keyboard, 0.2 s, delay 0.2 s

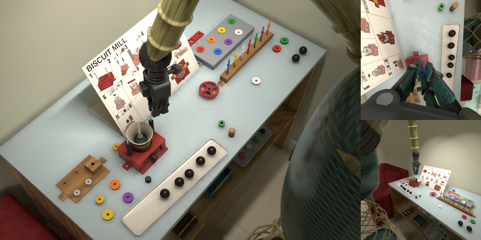R -67 1052 765, -1 100 0, 42 0 -91, 13. Base. Camera 2062, 0 83 56, 100 0 0

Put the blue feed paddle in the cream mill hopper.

> a19 r4 s12 q8 x13
